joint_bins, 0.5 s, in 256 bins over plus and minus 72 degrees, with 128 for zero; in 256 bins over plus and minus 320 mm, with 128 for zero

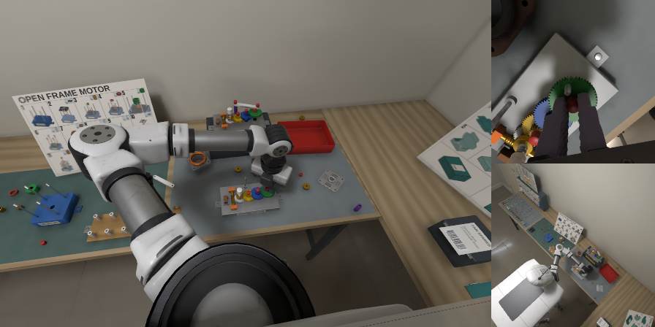R joints -41 93 102 128 95 79 -52, 585 -138 76, 0 0 -100, -58 -81 0, 12. Torso joints 681. Base. Head -9 52. Camera 244 -11 665, 61 -9 -79, -15 -99 0

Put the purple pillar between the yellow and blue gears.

131 135 115 129 114 134 125 62 128 128 128 128 128 128
